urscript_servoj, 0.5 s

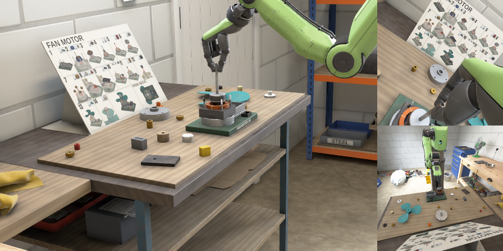R joints 27 7 103 -94 10, 590 -212 188, 0 0 -100, 98 -19 0, 0, tips 15 38 124, 16 55 126, 6 45 63, -10 43 55. Torso joints 790. Base. Camera 113 1265 491, 34 -89 -29, -94 -35 -4
servoj([0.4654, 0.1199, 1.7993, -1.6331, 0.1769])
rq_move(255)
set_thumb([0.015, 0.038, 0.124])
set_index([0.016, 0.055, 0.126])
set_middle([0.006, 0.045, 0.063])
set_ring([-0.010, 0.043, 0.055])
set_torso([0.790])
set_base([0.000, 0.000, 0.0000])

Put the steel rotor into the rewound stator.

servoj([0.4596, 0.1187, 1.7976, -1.6239, 0.1774])
set_thumb([0.018, 0.052, 0.119])
set_index([0.018, 0.042, 0.121])
set_middle([0.006, 0.045, 0.064])
set_base([0.000, 0.000, -0.0001])
